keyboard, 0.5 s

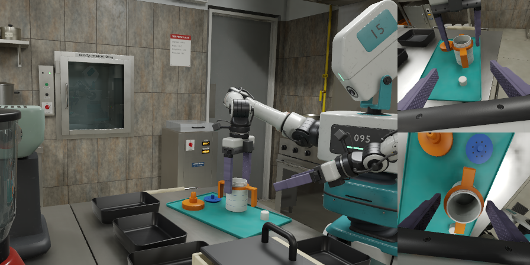R 137 323 1152, 0 100 0, 62 0 78, 97. L 276 276 1040, -71 43 56, 62 0 78, 112. Base. Camera 407, 0 13 99, 100 -3 0

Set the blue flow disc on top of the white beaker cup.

R> a1 r40 w1
